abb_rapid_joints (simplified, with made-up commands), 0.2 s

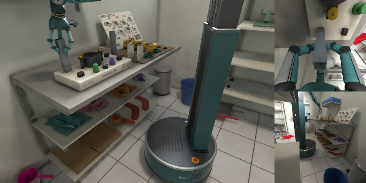R joints -20 60 27 -34 -74 -91, 672 169 973, 10 16 -98, -50 86 9, 24, tips 0 -21 151, 18 11 151, -16 9 151. Torso joints 761. Base. Camera 204 947 1199, 10 -86 -50, -99 -10 -2
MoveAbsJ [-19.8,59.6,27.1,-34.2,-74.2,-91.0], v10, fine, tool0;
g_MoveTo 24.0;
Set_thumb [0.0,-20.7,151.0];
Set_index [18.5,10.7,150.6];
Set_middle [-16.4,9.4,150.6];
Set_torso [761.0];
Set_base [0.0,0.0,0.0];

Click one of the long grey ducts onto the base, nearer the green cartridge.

MoveAbsJ [-19.9,59.5,26.3,-34.3,-74.0,-90.8], v40, fine, tool0;
g_MoveTo 8.7;
Set_thumb [0.0,8.3,134.0];
Set_index [-16.5,-9.3,124.6];
Set_middle [17.6,-10.6,123.6];
Set_torso [760.1];
Set_base [0.1,0.0,0.0];
